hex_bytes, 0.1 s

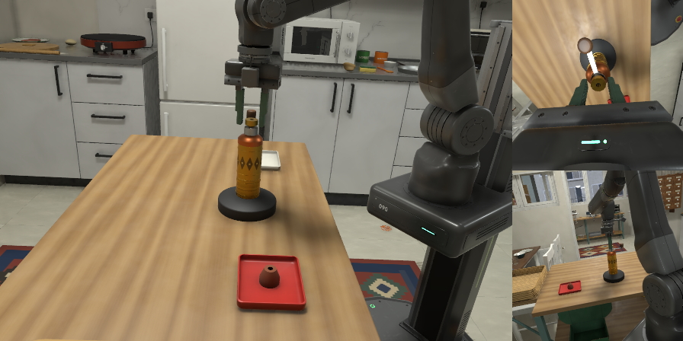R 3 239 837, 0 100 0, 98 0 -19, 37. Camera 452, 2 39 92, 100 -6 0

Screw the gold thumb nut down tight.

8008008007FF801562A97
